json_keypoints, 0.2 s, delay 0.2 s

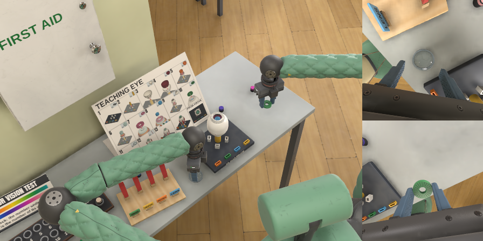R 693 -281 123, 0 0 -100, -1 -100 0, 39. L 562 104 55, 0 0 -100, 87 -50 0, 74. Base. Camera -232 373 1418, 60 -18 -78, -38 -92 -8
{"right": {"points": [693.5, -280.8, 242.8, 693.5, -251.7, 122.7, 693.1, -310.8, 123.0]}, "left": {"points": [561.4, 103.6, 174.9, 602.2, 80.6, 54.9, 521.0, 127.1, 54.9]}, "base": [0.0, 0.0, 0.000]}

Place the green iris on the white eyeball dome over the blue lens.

{"right": {"points": [686.6, -189.2, 290.6, 686.6, -162.6, 170.6, 686.2, -215.7, 170.6]}, "left": {"points": [561.7, 103.9, 175.4, 602.3, 80.9, 55.4, 521.1, 127.5, 55.4]}}
